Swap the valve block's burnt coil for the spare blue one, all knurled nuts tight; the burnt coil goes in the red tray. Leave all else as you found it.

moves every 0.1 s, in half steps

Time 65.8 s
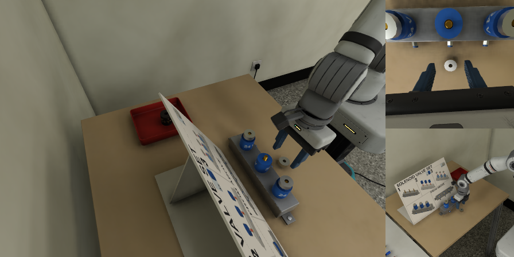C550 R561618327496600497455501589052e616498378

R521516509510504486500
R510506505
R501502502501500497500
hold
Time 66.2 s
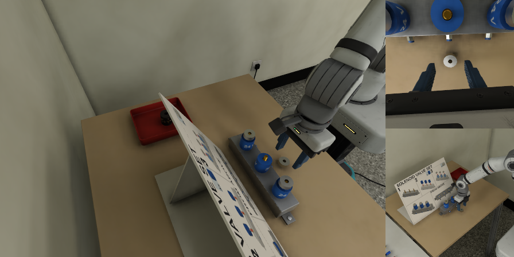C550 R563619328500600500456500590052e614499376

R500500500
R500502500500500500494
R500516500
R500530500
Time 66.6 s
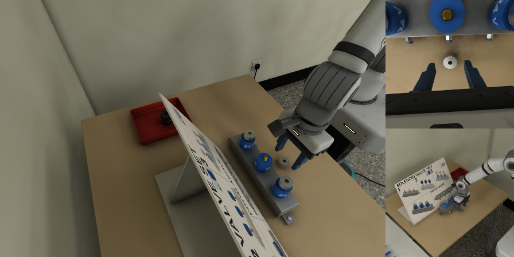C550 R563622328500600500456500590047e613500375

R500536500
R500534500
R500520500
hold
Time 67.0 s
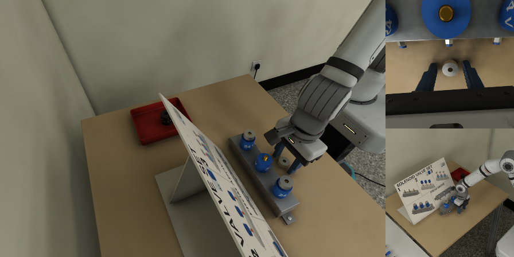C550 R563628328500600500456500590046e610502372

hold
R500500500500500500460
R500500500500500500460
R500500500500500500460
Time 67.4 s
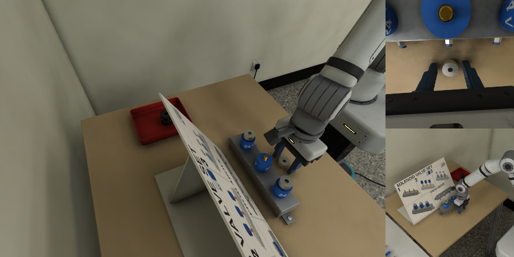C550 R563628328500600500456500590041e610502372

hold
R500500500500500500464
hold
hold
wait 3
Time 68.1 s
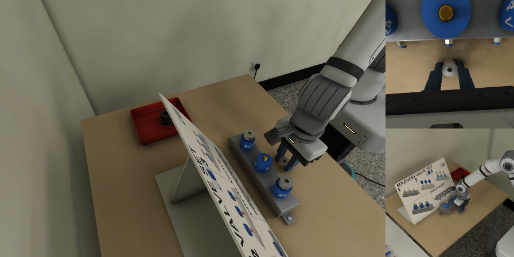C550 R563628328500600500456500590026e610502372

R500484500
R500466500
R501440502
R500420500
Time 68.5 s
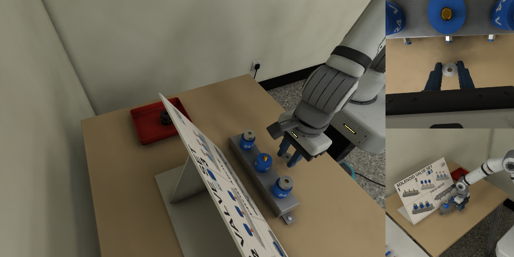C550 R563621328500600500456500590026e613500376

R495412498
R485416493
R459438481
R438462472502498499500
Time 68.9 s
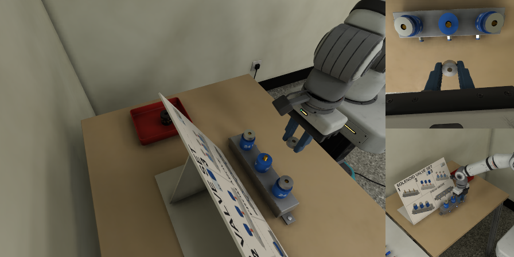C550 R558603326500600500456500590026e617497380

R428486468
R434500472500498500500
R456512480
R479518491
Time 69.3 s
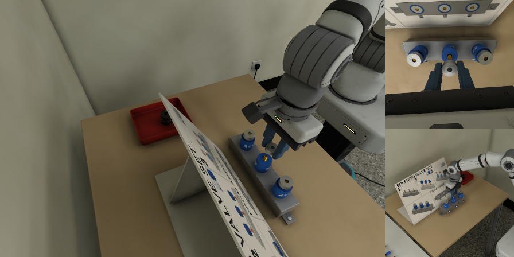C550 R545602321501600500455500589026e608502374

R495514498
hold
hold
hold
R500506500
